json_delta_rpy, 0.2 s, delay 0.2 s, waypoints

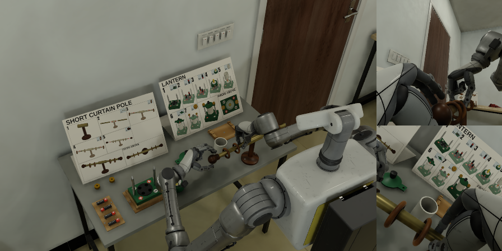R 536 -40 135, 0 0 -100, 100 10 0, 4, tips 16 36 134, 17 64 135, 7 49 67, -11 46 60. L 519 121 133, -14 -91 -38, -61 38 -70, 46, tips 13 -19 134, 26 -82 135, 7 -81 135, -11 -44 70. Base. Camera -489 763 1441, 65 -34 -68, -45 -89 1

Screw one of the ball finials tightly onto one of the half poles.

{"right": {"position": {"x": 0.5, "y": -1.6, "z": 0.1}, "rotation": {"roll": -0.2, "pitch": 0.0, "yaw": -0.5}, "grip": 0.00, "thumb": {"thumb_x": 5.9, "thumb_y": 32.7, "thumb_z": -14.9}, "index": {"index_x": 6.7, "index_y": -30.2, "index_z": -15.0}, "middle": {"middle_x": -0.1, "middle_y": -0.2, "middle_z": 0.6}, "ring": {"ring_x": 0.1, "ring_y": -1.1, "ring_z": 1.1}}, "left": {"position": {"x": 3.7, "y": 0.1, "z": -2.5}, "rotation": {"roll": -7.4, "pitch": 51.3, "yaw": -3.5}, "grip": 0.45, "thumb": {"thumb_x": -0.7, "thumb_y": 0.4, "thumb_z": -0.1}, "index": {"index_x": 0.0, "index_y": -0.3, "index_z": -0.1}, "middle": {"middle_x": 0.0, "middle_y": -0.1, "middle_z": 0.0}, "ring": {"ring_x": 0.0, "ring_y": 0.1, "ring_z": 0.4}}, "base": {"forward": -0.1, "left": -0.3, "turn_left": 0.0}}
